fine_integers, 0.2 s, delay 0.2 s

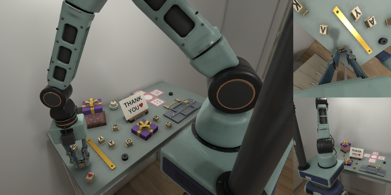R 375 283 852, -1 -1 -100, -48 -88 1, 23. Base. Camera -98 383 1358, 63 -58 -51, -69 -73 -3
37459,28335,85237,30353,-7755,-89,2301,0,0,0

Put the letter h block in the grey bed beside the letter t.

37456,28333,87186,30356,-7761,-85,0,-5,-3,0
